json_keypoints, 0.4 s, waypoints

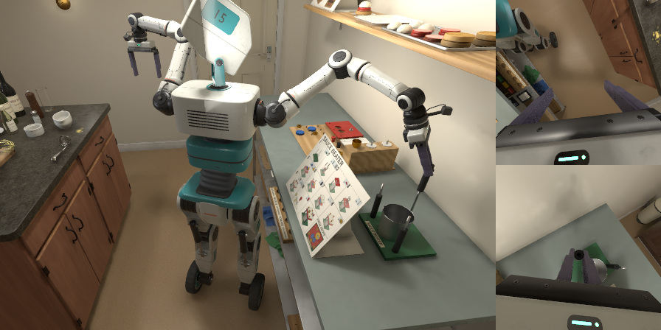R -58 -797 268, -14 -45 -88, -95 30 0, 19. L 329 501 384, 0 0 -100, 0 100 0, 128. Base. Camera -989 -422 835, 79 23 -56, 27 -96 -1
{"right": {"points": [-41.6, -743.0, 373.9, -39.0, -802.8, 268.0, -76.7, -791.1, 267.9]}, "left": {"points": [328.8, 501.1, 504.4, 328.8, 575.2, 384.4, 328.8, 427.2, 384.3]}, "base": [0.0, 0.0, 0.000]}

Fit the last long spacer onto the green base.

{"right": {"points": [-41.9, -742.9, 352.9, -48.5, -799.9, 247.0, -67.6, -794.0, 246.9]}, "left": {"points": [328.9, 501.3, 504.3, 328.9, 575.4, 384.3, 328.9, 427.4, 384.2]}}
